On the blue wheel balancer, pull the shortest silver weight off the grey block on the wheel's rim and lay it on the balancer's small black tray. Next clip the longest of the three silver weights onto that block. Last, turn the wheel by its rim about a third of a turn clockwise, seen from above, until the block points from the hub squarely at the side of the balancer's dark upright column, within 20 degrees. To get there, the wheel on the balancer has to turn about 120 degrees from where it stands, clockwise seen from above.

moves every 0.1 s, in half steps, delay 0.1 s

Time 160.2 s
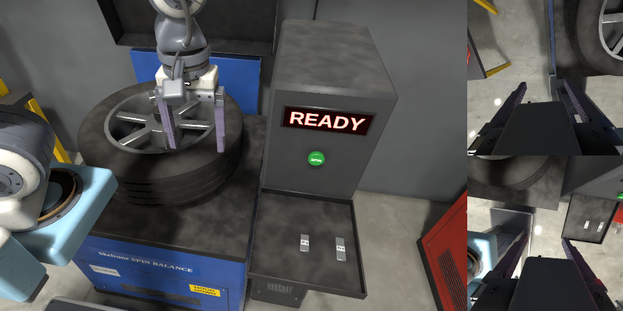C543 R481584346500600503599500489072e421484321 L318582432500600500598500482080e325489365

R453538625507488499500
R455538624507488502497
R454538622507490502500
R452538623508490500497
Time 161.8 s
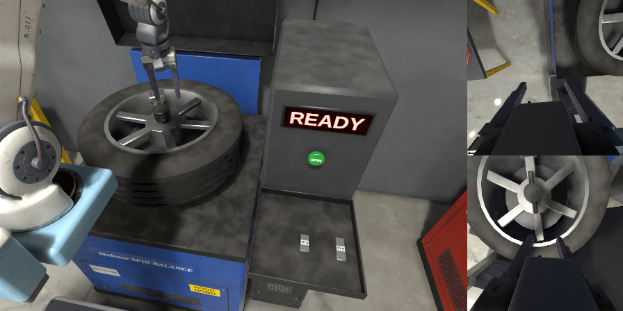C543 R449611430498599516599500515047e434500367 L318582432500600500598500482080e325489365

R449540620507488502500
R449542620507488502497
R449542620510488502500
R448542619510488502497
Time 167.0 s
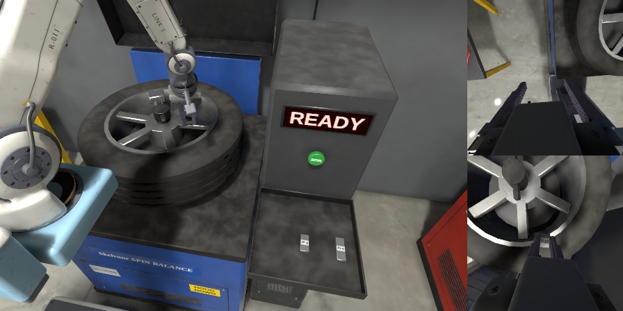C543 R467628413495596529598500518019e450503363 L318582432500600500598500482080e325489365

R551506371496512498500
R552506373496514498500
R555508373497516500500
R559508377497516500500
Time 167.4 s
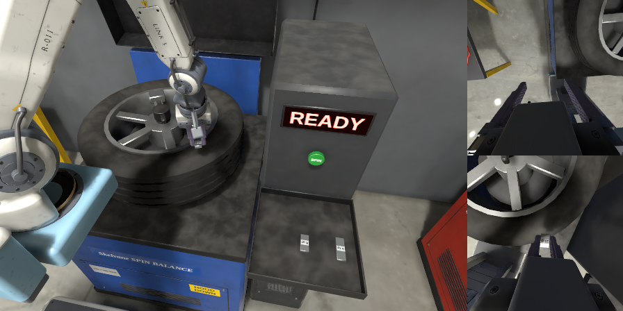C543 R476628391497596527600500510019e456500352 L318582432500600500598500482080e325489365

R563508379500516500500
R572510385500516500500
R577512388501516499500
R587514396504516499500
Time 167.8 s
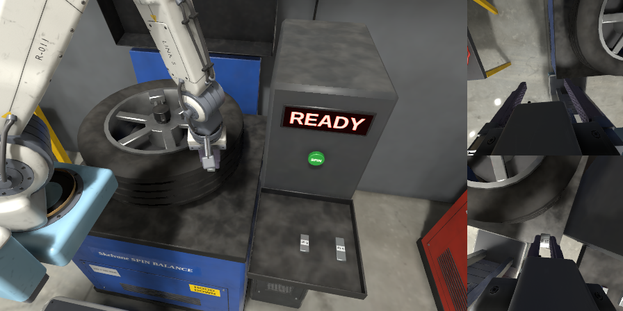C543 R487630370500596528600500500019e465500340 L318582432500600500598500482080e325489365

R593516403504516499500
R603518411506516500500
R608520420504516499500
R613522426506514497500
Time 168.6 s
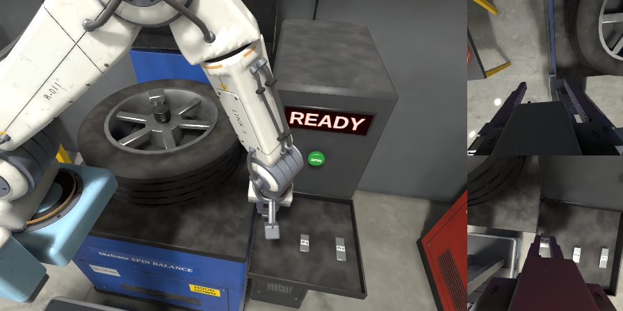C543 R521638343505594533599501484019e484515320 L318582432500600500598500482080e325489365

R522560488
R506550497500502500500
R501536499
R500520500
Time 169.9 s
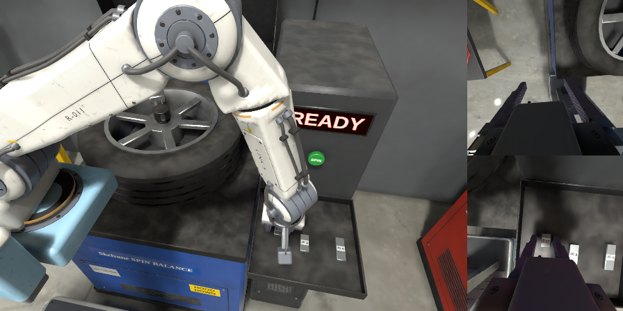C543 R525649340506594533598501482035e489523319 L318582432500600500598500482080e325489365

R522452494
R551448482
R585464469500502500500
R607484461500504500500
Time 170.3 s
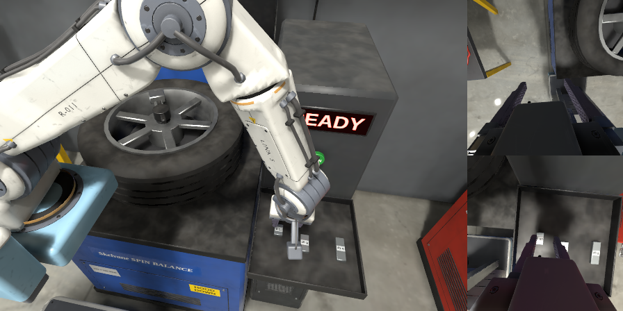C543 R532641338506594533598500481035e488520318 L318582432500600500598500482080e325489365

R614496457
R616504455500504500500
R606504459
R587504468500504497500
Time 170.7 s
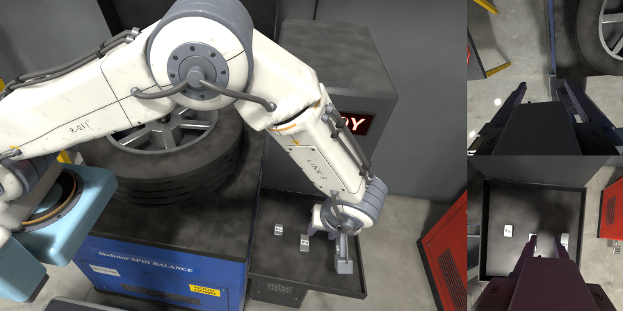C543 R552641331506594533598501480035e494532314 L318582432500600500598500482080e325489365

R561502478
R532502488
hold
R504500499500500500500
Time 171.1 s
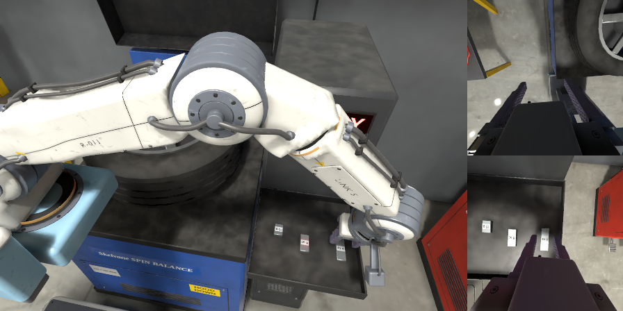C543 R559642328508594533598500478035e496537312 L318582432500600500598500482080e325489365

hold
hold
hold
R499514501500498500500
R499530501500496500500
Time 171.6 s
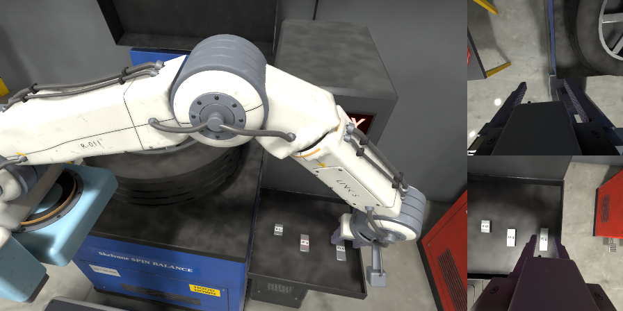C543 R559642328507594533598500478035e496538312 L318582432500600500598500482080e325489365

R497540500500494500500
R497536500
R497524500
hold
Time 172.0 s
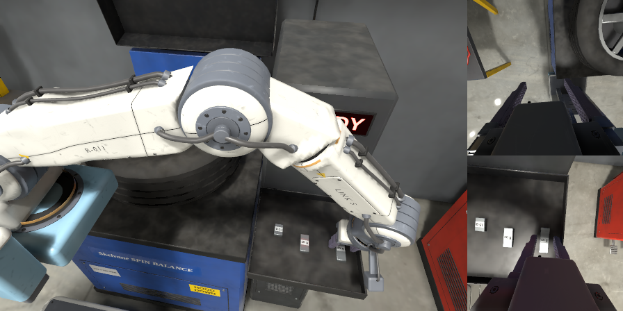C543 R559648328506594534598500481035e498542312 L318582432500600500598500482080e325489365

hold
R500500500500500500465
hold
hold
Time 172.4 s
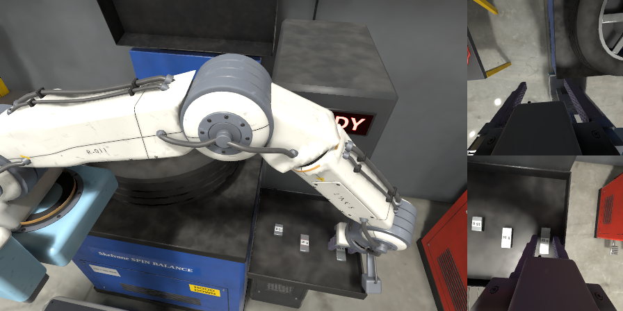C543 R559648328506594534598500481019e498543312 L318582432500600500598500482080e325489365

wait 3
R500474500
R493446504500498500500
R465426515500496500500
R432430529499494501500
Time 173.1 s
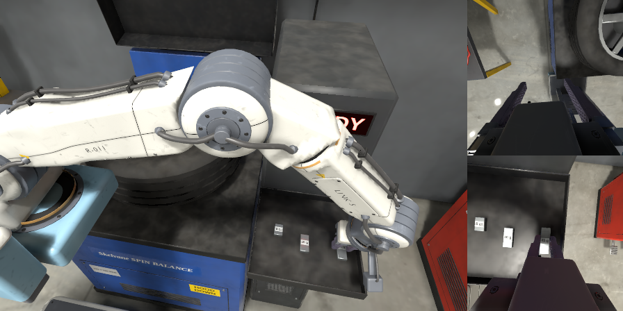C543 R558643328506594534598500482019e496537313 L318582432500600500598500482080e325489365

R400448541497492500500
R383464546496490501500
R374476548496490501500
R370482549494490503500
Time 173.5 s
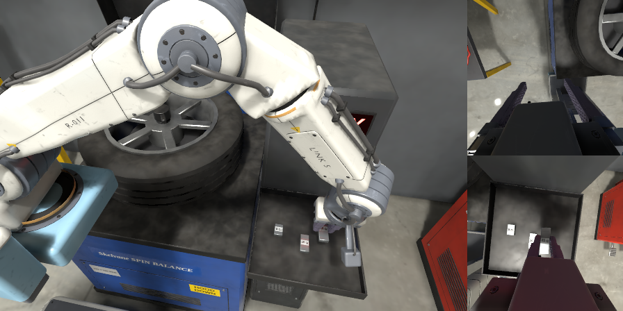C543 R542635335505595532599499486019e487519318 L318582432500600500598500482080e325489365

R371484551494490503500
R372486552494490503500
R375486555494490503500
R376488560496490501500
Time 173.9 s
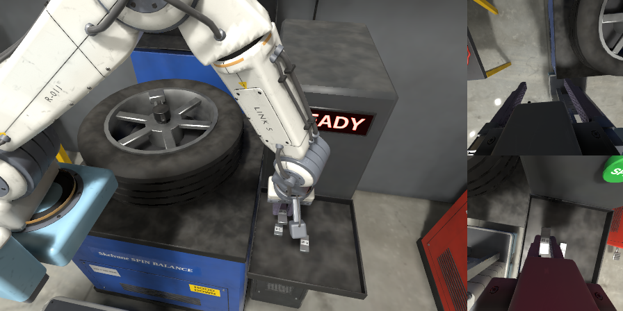C543 R520632344503596529600499492019e478508324 L318582432500600500598500482080e325489365

R380488567496490501500
R384490574496488501500
R391490582496488501500
R397492589496488501500
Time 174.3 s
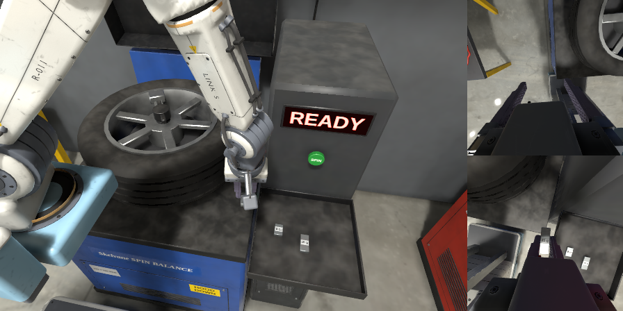C543 R500630355501596526600500498019e468501333 L318582432500600500598500482080e325489365

R405492598499488501500
R412492606500486500500
R420492612501486501500
R427494616501486501500
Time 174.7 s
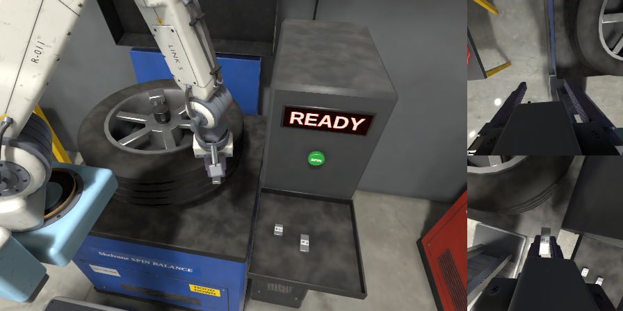C543 R484629372499597525600500506019e460499345 L318582432500600500598500482080e325489365

R435494622501488501500
R439494624503488500500
R443492626504488502500
R446492626504488502500
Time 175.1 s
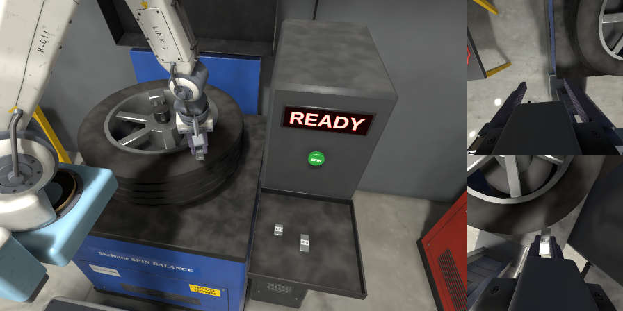C543 R472628393497597525599500513019e452500356 L318582432500600500598500482080e325489365

R449492629504488502500
R450494630504488502500
R450494630504490502500
R449494629504490502500
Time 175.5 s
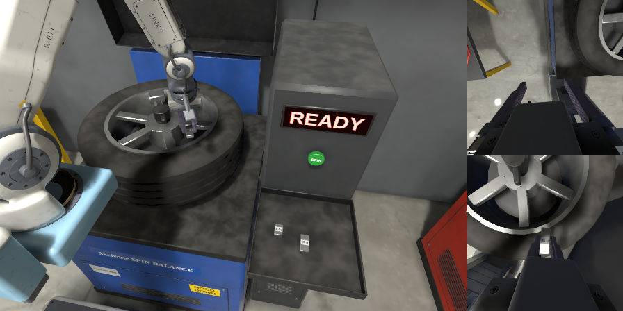C543 R464627415494596526598500520019e446504367 L318582432500600500598500482080e325489365

R448494627503492500500
R445496627503492500500
R443496626503492500500
R441496626504492502500
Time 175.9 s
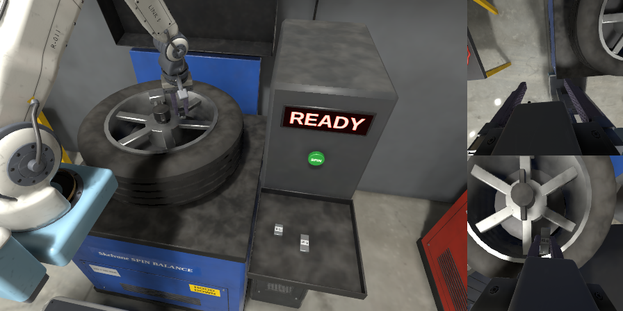C543 R455627437493596527597500525019e441510377 L318582432500600500598500482080e325489365

R438498623504492502500
R434500621504494502500
R430504619504494502500
R427506616504494502500
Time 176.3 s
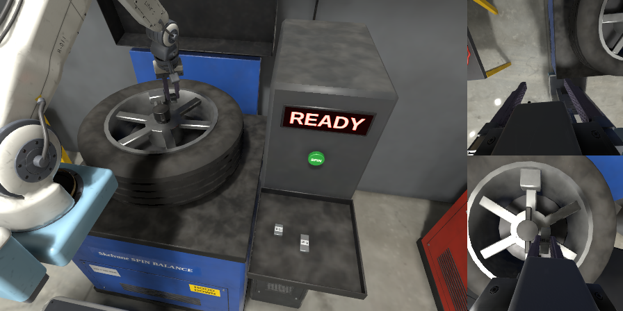C543 R444626458491596528595500530019e435520386 L318582432500600500598500482080e325489365

R423510615504494502500
R422514610506496500500
R421524603507496502500
R427536592507496502500
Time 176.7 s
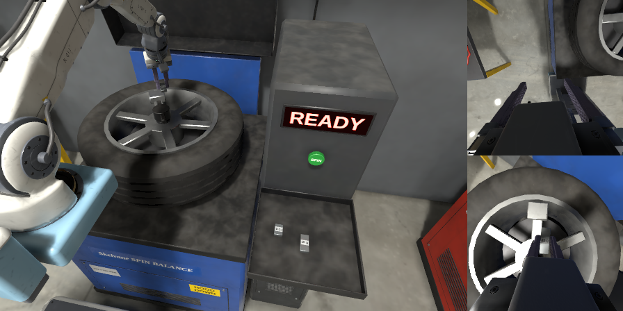C543 R431628477490595530595500533019e428534396 L318582432500600500598500482080e325489365

R447548566
R468554539
R488540516
hold
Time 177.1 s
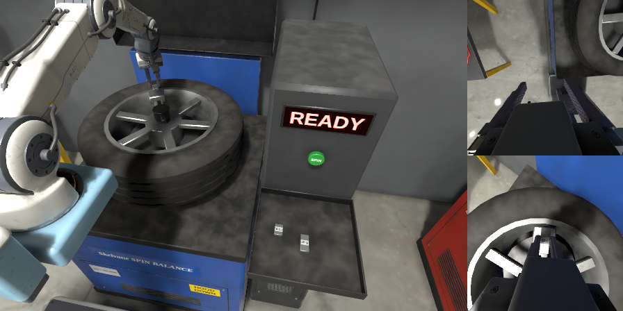C543 R422637488488594531594500534019e425548401 L318582432500600500598500482080e325489365

hold
R500500500
hold
R500502500
R500512500
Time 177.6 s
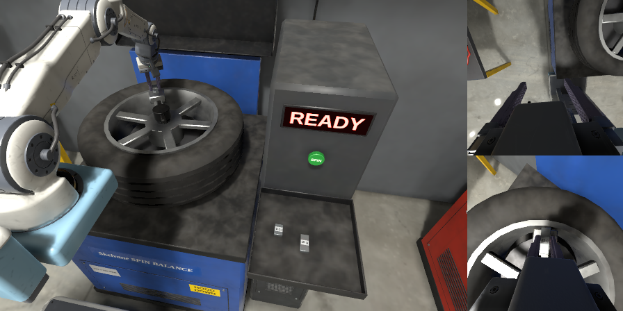C543 R422638488488594532594500534019e425549401 L318582432500600500598500482080e325489365

R500522500
R500530500
R500530500
R500528500
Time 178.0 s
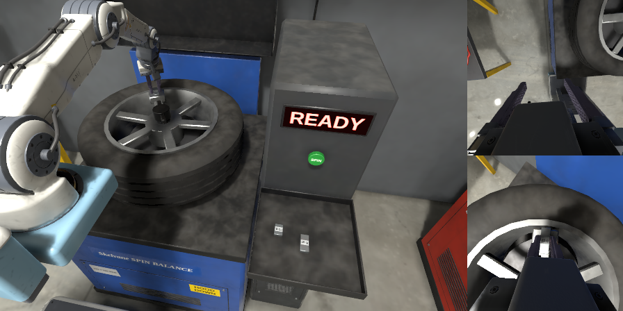C543 R422641488488594532594500534019e425551401 L318582432500600500598500482080e325489365

R500536497500500500500
R500538497
hold
hold
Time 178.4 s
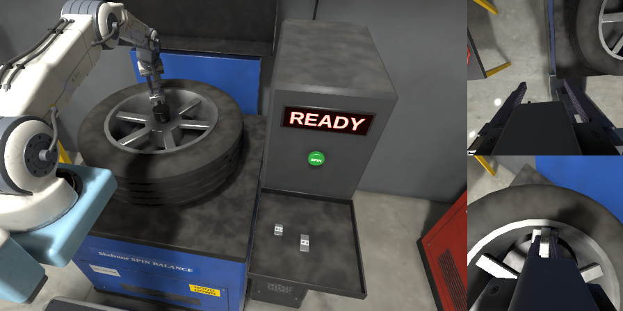C543 R422642488488593534594500534019e425551401 L318582432500600500598500482080e325488365

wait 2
R499516499
R500500497
R500496497
R499494499
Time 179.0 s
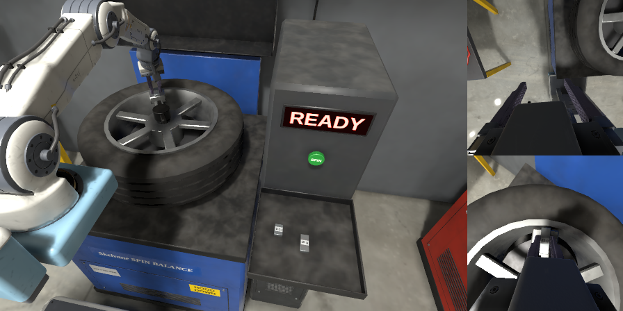C543 R422642488488594533594500534019e425550401 L318582432500600500598500482080e325489365

hold
hold
R499500499
R500504500
hold
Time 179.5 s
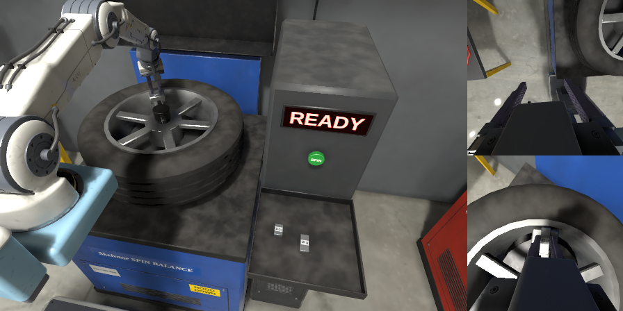C543 R422642488488594533594500534019e425551401 L318582432500600500598500482080e325489365

hold
hold
R501504499499500499516
hold
R500504497
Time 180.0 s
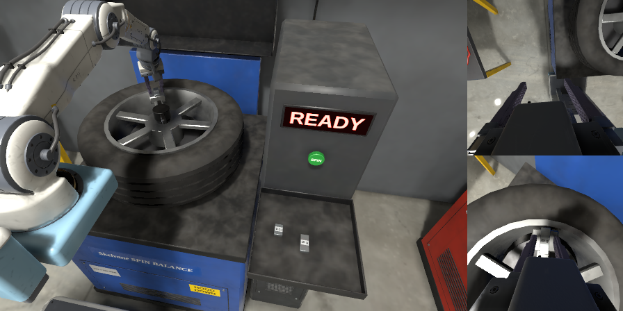C543 R422642488489594532594500534035e425551401 L318582432500600500598500482080e325489365

hold
R500486500
R500460500
R520442490497502500494
R553444469492506500500
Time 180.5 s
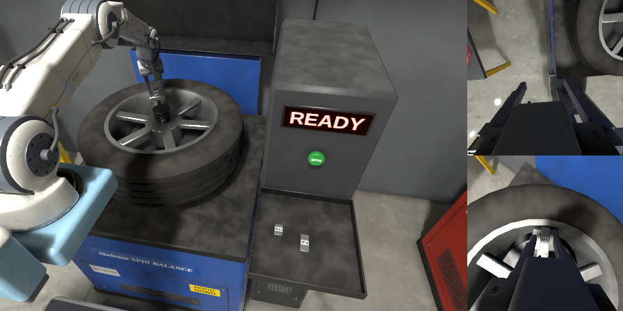C543 R422639488489594532594499534034e425548400 L318582432500600500598500482080e325489365

R589460450485512498494
R611480438480514496500
R620494433480516496494
R623500430480516496500
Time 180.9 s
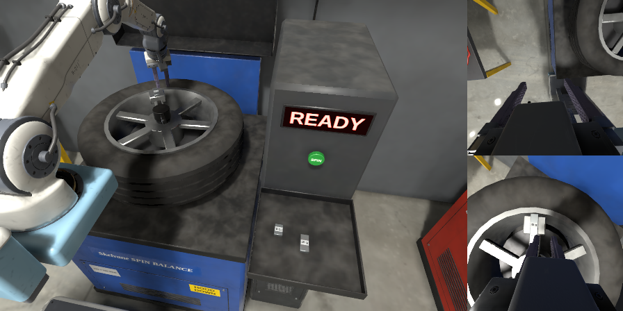C543 R437632480492597525596501528017e433541398 L318582432500600500598500482080e325489365

R624502429479516495494
R623502430478516496500
R624502432478516496497
R623502430479516495500
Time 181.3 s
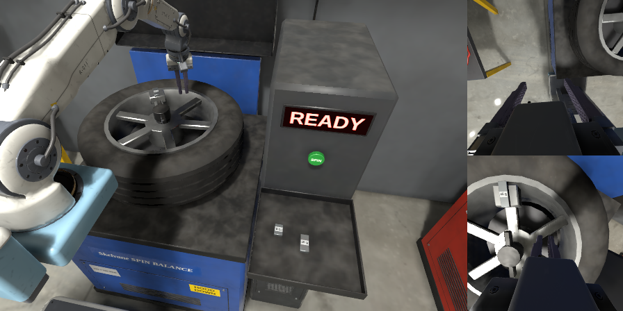C543 R458632468496599514598501519006e443540395 L318582432500600500598500482080e325489365

R617506433480516496494
R605516438482514495500
R582530454486510496500
R548546473
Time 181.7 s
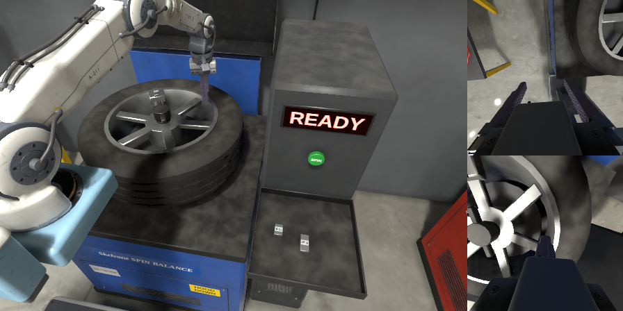C543 R478634457499600503600501510000e452544393 L318582432500600500598500482080e325489365

R519550488496502498500
R506544497
R500534500
R499526501
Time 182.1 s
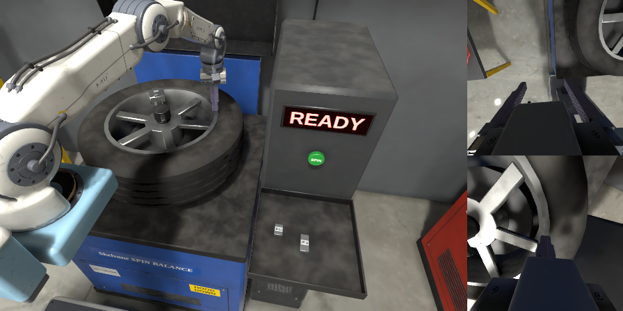C543 R482642455500600500600500508000e453550394 L318582432500600500598500482080e325489365

R499520501
hold
hold
hold
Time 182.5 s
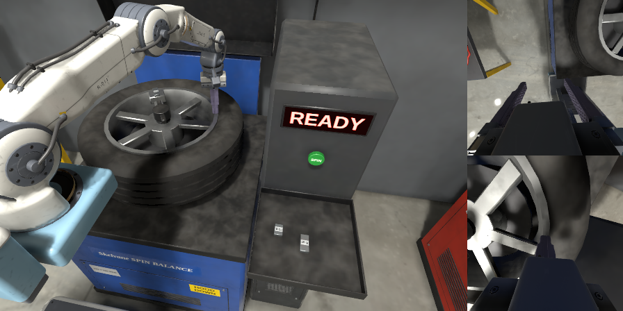C543 R482643455500600500600500508000e453551394 L318582432500600500598500482080e325489365

hold
R499516490500502500500
R500518482500506500500
R501518465500512500500
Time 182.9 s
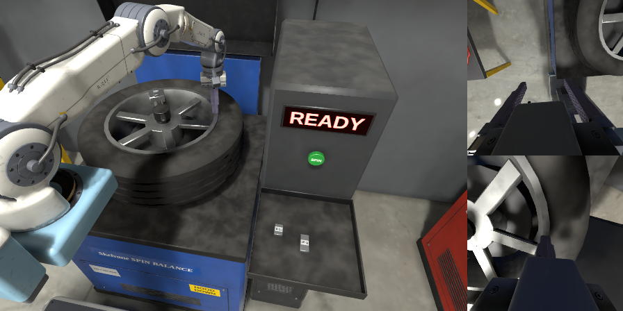C543 R482643455500600501600500507000e453550393 L318582432500600500598500482080e325489365

R497518443499516501500
R492518419496522501500
R484518399496526501500
R470518379496532501500
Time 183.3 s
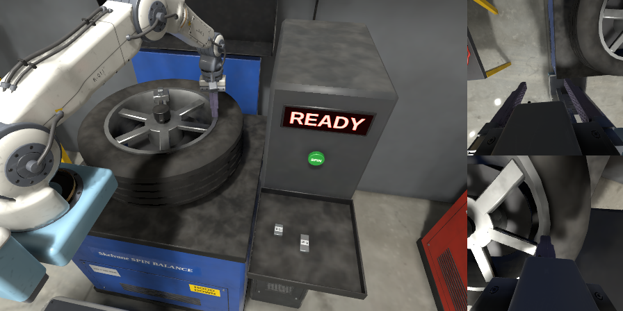C543 R481643446500600502600500495000e454538390 L318582432500600500598500482080e325489365

R456518370496536501500
R439520369494538503500
R425520374494540503500
R411518386496540501500
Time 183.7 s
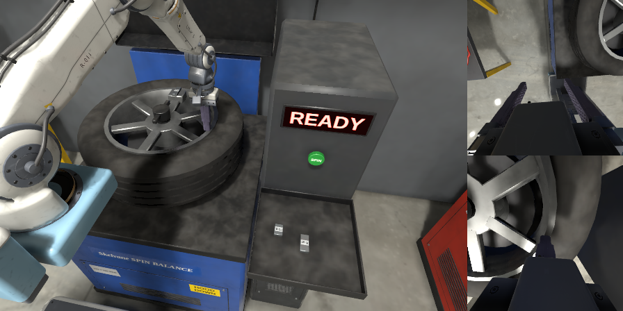C543 R473643426500600502597500474000e451523383 L318582432500600500598500482080e325489365

R401518398496540501500
R390518410496540501500
R381518424497540503500
R376518439499540501500
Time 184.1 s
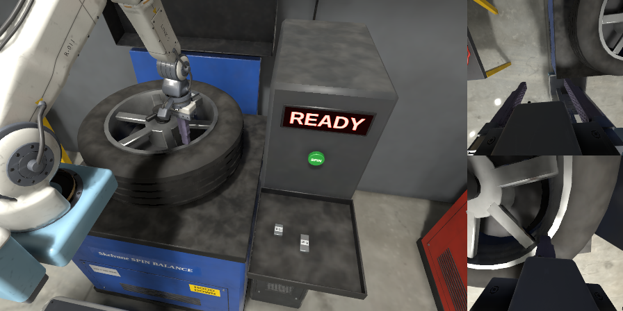C543 R456643411500600501588500452000e443514380 L318582432500600500598500482080e325489365

R371518455499540501500
R367518471499540501500
R366518486499540501500
R375518499499538501500
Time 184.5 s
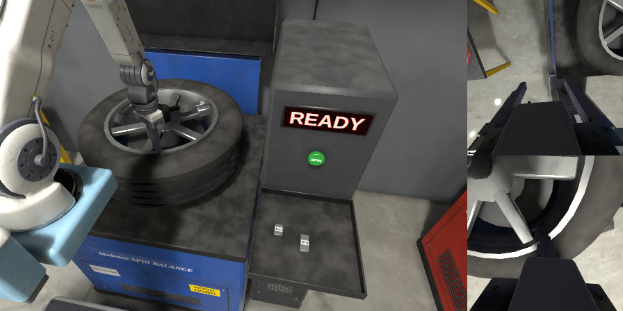C543 R434643406500600500574500432000e430511380 L318582432500600500598500482080e325489365

R390518510500534500500
R411518515500528500500
R430518515500522500500
R451518511500514500500
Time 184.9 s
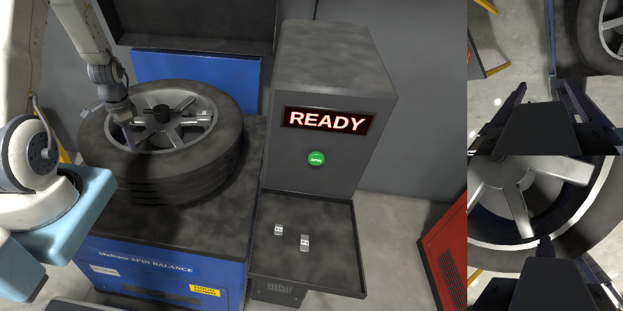C543 R418643409500600500560500420000e418511382 L318582432500600500598500482080e325489365

R468518507500510500500
hold
hold
hold
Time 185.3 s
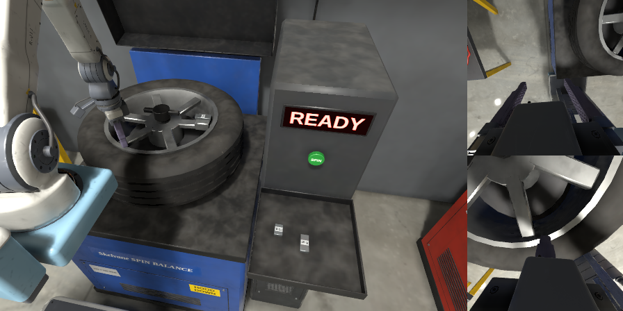C543 R414643411500600501556501417000e415512382 L318582432500600500598500482080e325489365

R499492496497498500510
R499462499497500500540
R501418499499500499540
R500386503501500499540
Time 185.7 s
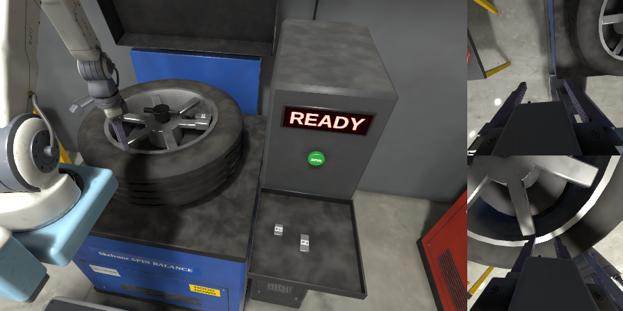C543 R414638410500600499556500417050e415508379 L318582432500600500598500482080e325489365

R500388500500500500530
R499410499
R500446500
R500476500500500500500
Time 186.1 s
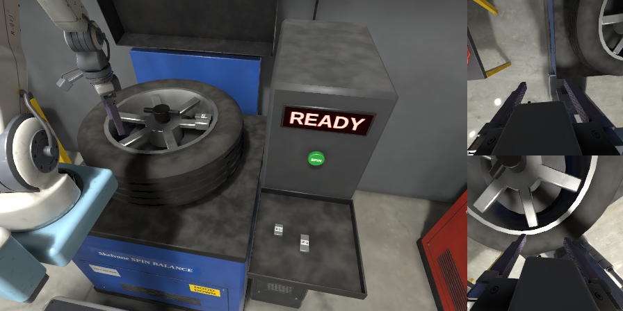C543 R413621410500600500556500417080e416498367 L318582432500600500598500482080e325489365

hold
hold
hold
hold
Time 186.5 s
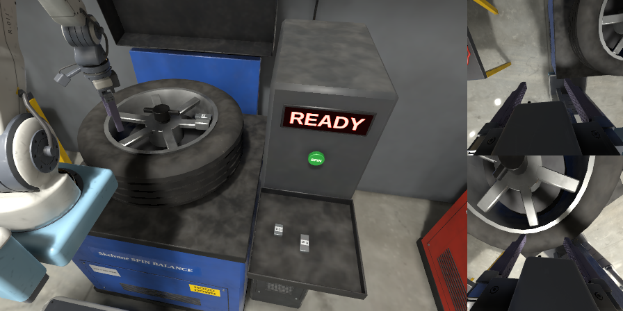C543 R413621410500600500556500417080e416498367 L318582432500600500598500482080e325489365

hold
hold
hold
hold
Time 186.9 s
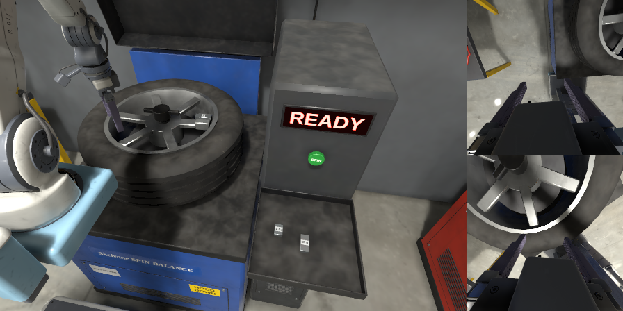C543 R413621410500600500556500417080e416498367 L318582432500600500598500482080e325489365

hold
hold
hold
hold
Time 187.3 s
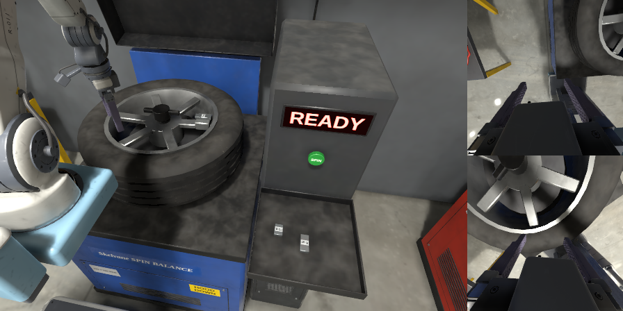C543 R413621410500600500556500417080e416498367 L318582432500600500598500482080e325489365

done
